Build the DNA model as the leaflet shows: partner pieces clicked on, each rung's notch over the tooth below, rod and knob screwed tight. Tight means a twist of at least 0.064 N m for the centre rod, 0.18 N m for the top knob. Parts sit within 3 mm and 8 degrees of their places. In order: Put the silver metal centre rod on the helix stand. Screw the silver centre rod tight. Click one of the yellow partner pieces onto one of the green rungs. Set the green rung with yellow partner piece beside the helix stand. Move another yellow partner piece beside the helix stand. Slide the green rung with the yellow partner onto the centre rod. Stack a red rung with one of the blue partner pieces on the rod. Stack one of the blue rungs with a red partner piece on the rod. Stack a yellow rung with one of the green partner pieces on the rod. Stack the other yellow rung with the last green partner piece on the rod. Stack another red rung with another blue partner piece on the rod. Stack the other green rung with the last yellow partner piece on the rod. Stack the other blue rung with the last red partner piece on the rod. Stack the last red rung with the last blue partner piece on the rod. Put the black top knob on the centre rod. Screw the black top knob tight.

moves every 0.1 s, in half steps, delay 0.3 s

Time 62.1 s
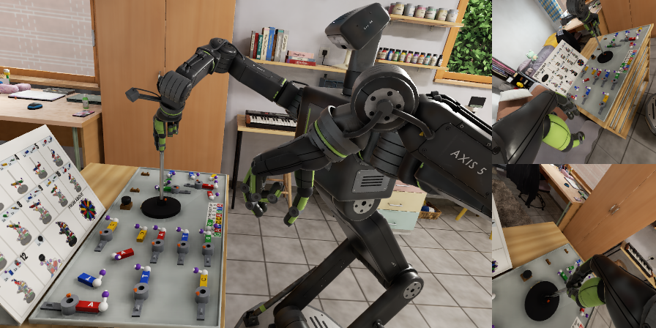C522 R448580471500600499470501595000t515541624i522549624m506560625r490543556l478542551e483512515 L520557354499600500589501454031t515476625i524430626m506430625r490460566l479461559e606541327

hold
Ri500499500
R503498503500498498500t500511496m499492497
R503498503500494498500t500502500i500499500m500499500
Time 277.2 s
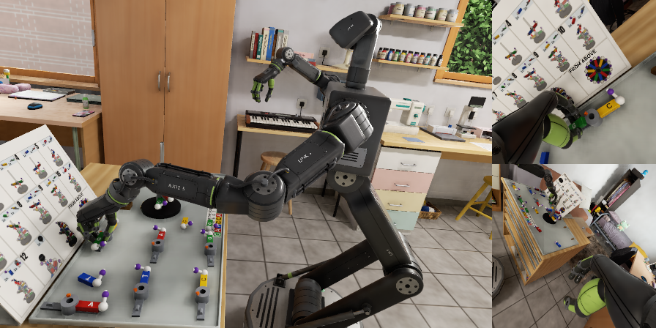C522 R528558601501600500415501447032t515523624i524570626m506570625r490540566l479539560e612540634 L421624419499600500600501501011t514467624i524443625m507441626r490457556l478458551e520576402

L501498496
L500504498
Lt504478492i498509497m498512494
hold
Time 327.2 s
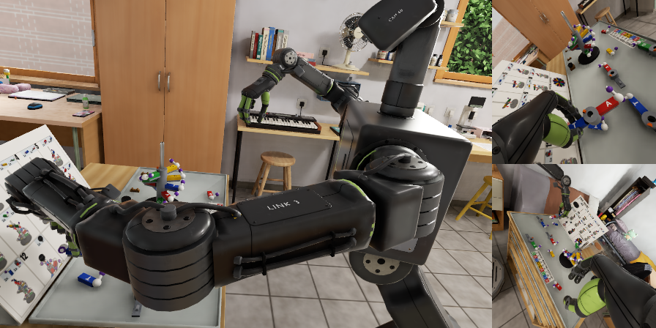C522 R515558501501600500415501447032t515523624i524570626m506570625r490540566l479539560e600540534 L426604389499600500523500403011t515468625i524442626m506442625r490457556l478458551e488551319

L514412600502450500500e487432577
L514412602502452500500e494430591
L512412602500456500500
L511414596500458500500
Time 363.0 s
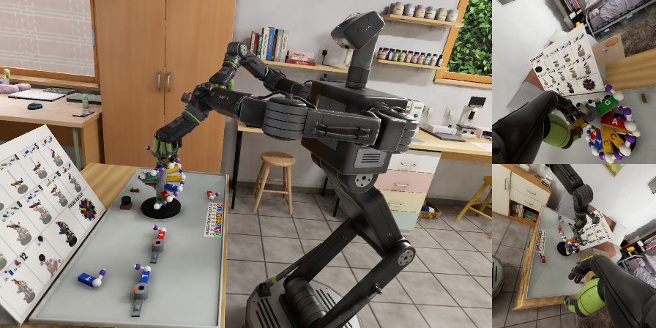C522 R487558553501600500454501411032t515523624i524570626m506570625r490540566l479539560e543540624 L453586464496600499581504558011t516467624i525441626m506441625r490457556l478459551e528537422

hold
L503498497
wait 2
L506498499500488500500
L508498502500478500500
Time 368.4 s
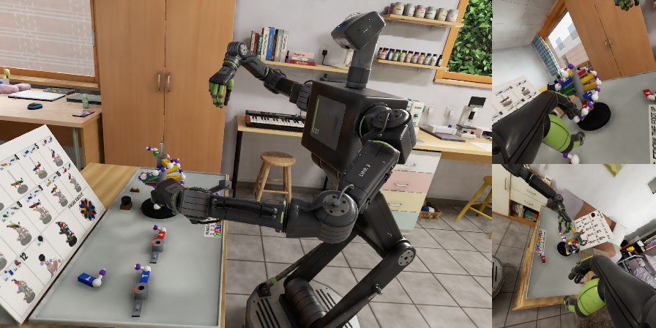C522 R487558553501600500454501411032t515523624i524570626m506570625r490540566l479539560e543540625 L461612446480584551565550443032t516477624i524430626m507430625r490460566l479461560e557579393

L486510513500498500500
L489508512
L498504508500498502500
L507498506500496502500
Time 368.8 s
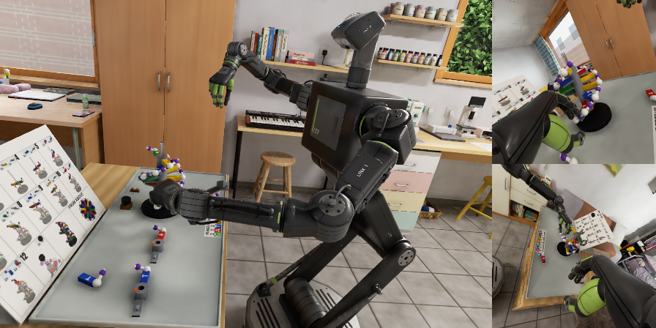C522 R487558553501600500454501411032t515523624i524570626m506570625r490540566l479539560e543540625 L459613448480583552566551444032t516477624i524430626m507430625r490460566l479461560e556580395

L512498503500494500500
L510498500500492500500i499500500
L506498499
hold
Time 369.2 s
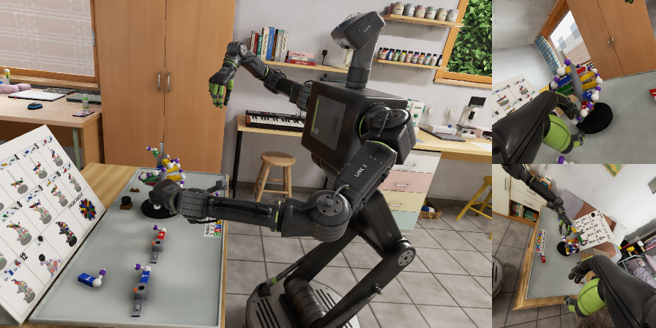C522 R487558553501600500454501411032t515523624i524570626m506570625r490540566l479539560e543540625 L458614450478583551567551446032t516477624i524430626m507430625r490460566l479461560e555581396

hold
L513486481500498500500
L525474467498496500500
L533472483495490497500
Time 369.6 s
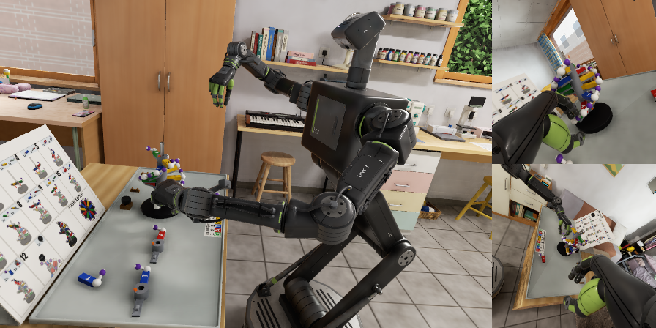C522 R487558553501600500454501411032t515523624i524570626m506570625r490540566l479539560e543540625 L459614450476583550568551448032t516477624i523430626m507430625r490460566l479461560e557581394

L539478516493486494500e523452456
L540480529491482496500
L538484530491482496500
L532488530495486495500e497440481
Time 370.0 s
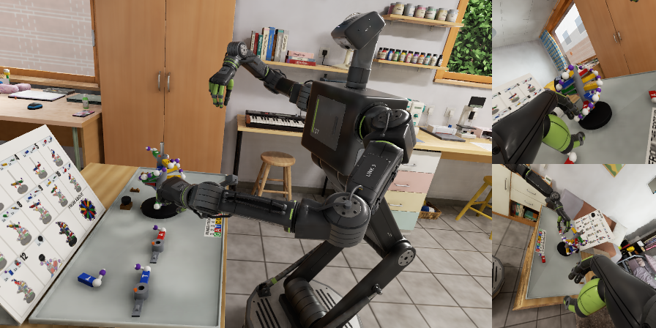C522 R487558553501600500454501411032t515523624i524570626m506570625r490540566l479539560e543540625 L464610447475585546572548450032t516477624i523430626m507430625r490460566l479461560e562577388

L528492530496488493500e495474495
L525494531496488493500e501510502
L524492529495486495500e506534508
L522492528495486497500e505544512
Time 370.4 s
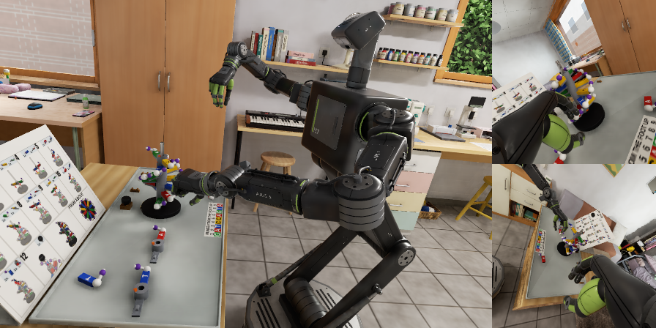C522 R487558553501600500454501411032t515523624i524570626m506570625r490540566l479539560e543540625 L471608454474589538579543456032t516477624i523430626m507430625r490460566l479461560e563563381

L520492528495486497500e500542516
L521492530495486495500
L529496557490476489500e467522535
L540500596484460482500e417504568
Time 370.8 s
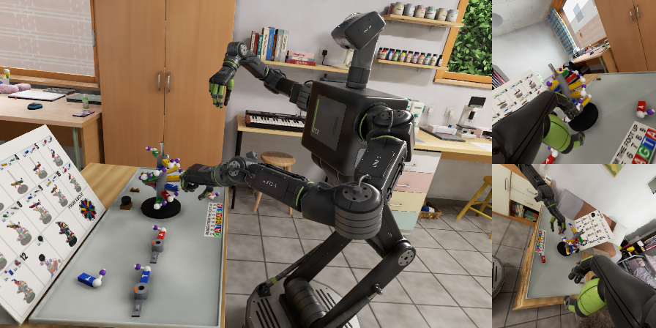C522 R487558553501600500454501411032t515523624i524570626m506570625r490540566l479539560e543540625 L476607460474591532585538463032t516477624i523430626m507430625r490460566l479461560e564568382

L534504620481450477500e384498611
L522514629482448475500e378502651
L513522623483450475500e399502669
L509528607488452474500e427494663
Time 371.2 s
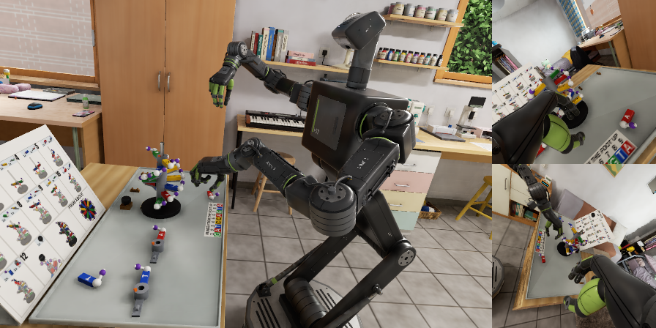C522 R487558553501600500454501411032t515523624i524570626m506570625r490540566l479539560e543540624 L483607476478596519595526482032t516477624i523430626m507430625r490460566l479461560e555573391

L505528571491460477500e455484623
L501526531494470484500e477488575
L497520503496482491500
L498514493
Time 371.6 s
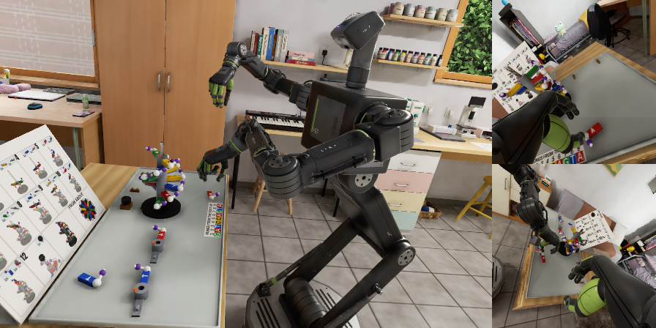C522 R487558554501600500454501411032t515523624i524570626m506570625r490540566l479539560e543540624 L485613500493600504598506517032t516477624i523430626m507430625r490460566l479461560e534573425

L499508494
hold
hold
hold
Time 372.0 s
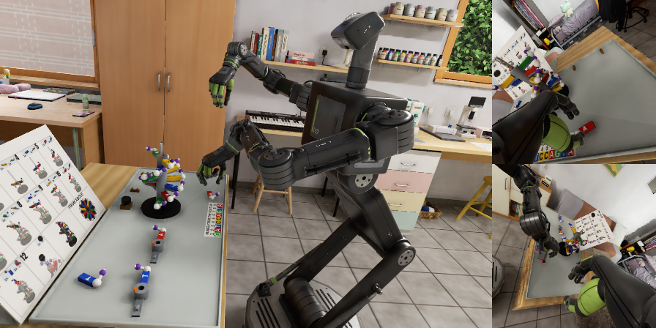C522 R487558553501600500454501411032t515523624i524570626m506570625r490540566l479539560e542540624 L485617501499600500596501528032t516477624i523430626m507430625r490460566l479461560e531572434

L502502500t499499500i500502500m500501500
L502522500t500497500
L502544499500500498500t500490499i500506499m500505499r500500498l500499498
L502546499t500497499i500503499m500502499r499500500l500499500
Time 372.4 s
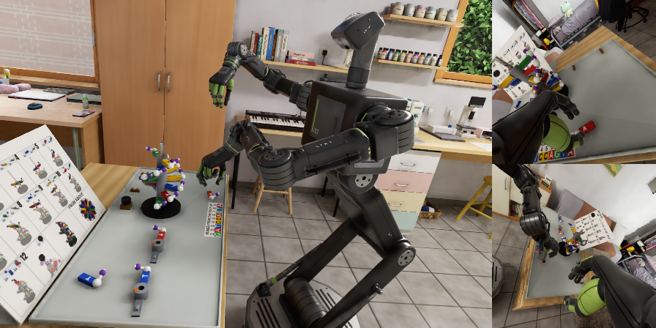C522 R487558553501600500454501411032t515523624i524570626m506570625r490540566l479539560e542540624 L484618501499600500596501528032t516477624i523430626m507430625r490460566l479461560e531572434

L502536499t500501500i501500500m500500501r500500501
L502524499m500498501l500500501
L502514499
Li500499500
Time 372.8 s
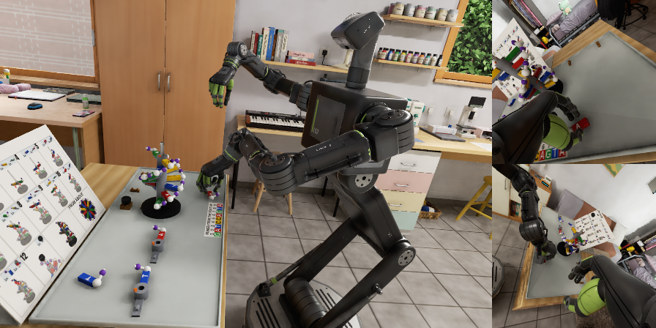C522 R487558553501600500454501411032t515523624i524570626m506570625r490540566l479539560e542540624 L484627501500600500596499528022t515471623i523434625m506434624r490460565l479460559e533576435

hold
hold
Lt500496500i500505500m500505500
L502500500
Lm500505500
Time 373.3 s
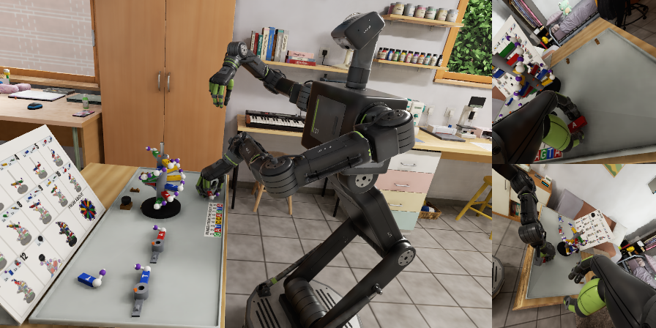C522 R487558553501600500454501411032t515523624i524570626m506570625r490540566l479539560e542540624 L484629501500600501596500528027t515474624i524433625m506432625r490460566l479460560e534578435

L504500501t500497500i500506500m500505500
Lt500497500i500506500m500505500
Li499507500m500505500
Lt500497500i499508499m500506500
